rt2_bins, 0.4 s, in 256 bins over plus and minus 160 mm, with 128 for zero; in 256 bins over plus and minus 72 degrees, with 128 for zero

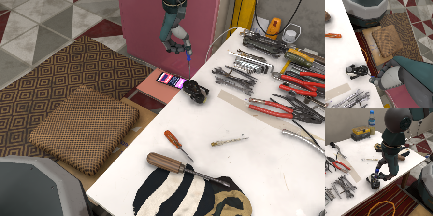R 684 -221 542, 34 -57 -75, -27 70 -66, 0, tips 28 42 123, 18 59 107, 4 47 120. Camera 79 -556 1086, 53 37 -76, 58 -82 0

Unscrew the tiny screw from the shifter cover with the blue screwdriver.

0 129 130 127 129 135 157 255 128 128 128 128 128 128 128 128 128
